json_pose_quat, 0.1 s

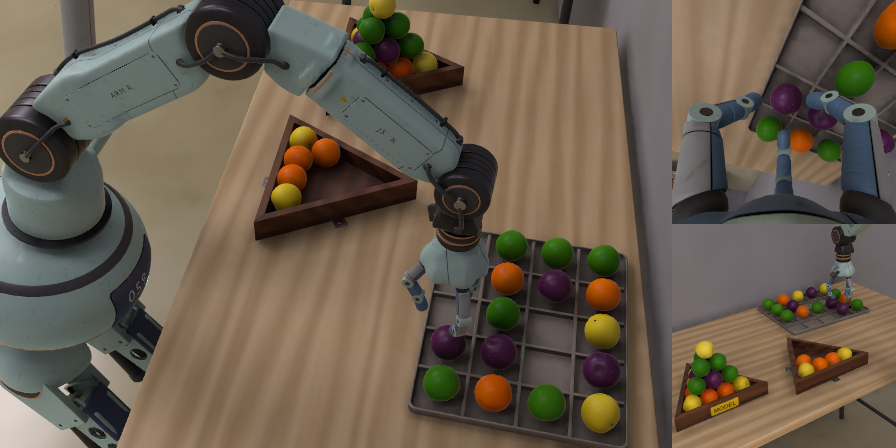R 571 -21 98, -1 0 -100, 100 -5 -1, 57, tips 0 -36 146, 32 19 146, -32 18 147. Base. Camera 614 -895 1113, -17 69 -70, 97 24 0
{"arm": {"position": [0.571, -0.021, 0.098], "rotation": [0.002, -0.723, -0.690, 0.004], "gripper": 0.057, "thumb": [0.000, -0.036, 0.146], "index": [0.032, 0.019, 0.146], "middle": [-0.032, 0.018, 0.147]}, "base": [0.000, 0.000, 0.000]}

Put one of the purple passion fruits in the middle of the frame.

{"arm": {"position": [0.579, -0.030, 0.082], "rotation": [-0.003, -0.725, -0.689, 0.003], "middle": [-0.031, 0.018, 0.147]}}
